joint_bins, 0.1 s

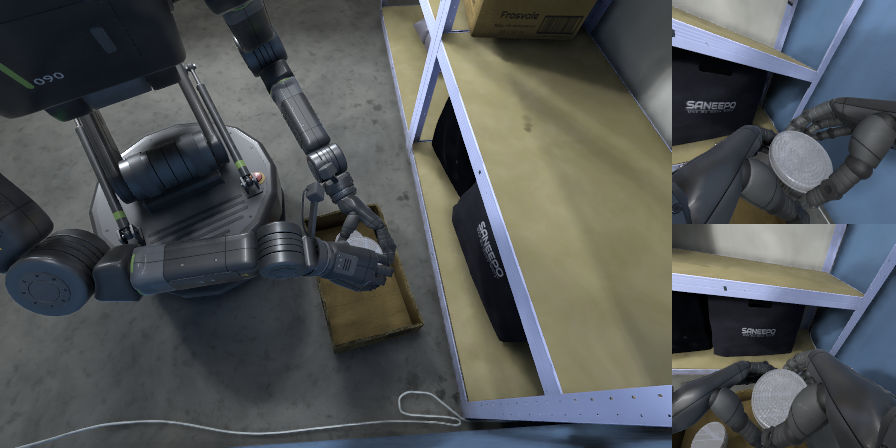R joints 69 -10 -73 68 37 -46 36, 481 279 398, -31 33 -89, 74 67 0, 84, tips 14 -3 124, 21 97 125, 4 96 125, -12 91 122, -27 93 108. L joints -4 14 5 107 12 -8 73, 474 284 357, 65 -55 -53, -64 -76 0, 96, tips 15 9 124, 21 -103 125, 4 -103 125, -12 -103 122, -28 -102 104. Torso joints 7. Camera 700 105 1030, -43 23 -87, 49 87 -1

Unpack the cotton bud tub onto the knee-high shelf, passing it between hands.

128 128 128 128 128 128 128 184 128 128 128 128 128 128 128 128 128 128 128 128 128 128 128 128 128 128 128 128 128 128 254 128 127 128 128 130 128 128 130 128 128 129 128 128 129 129 128
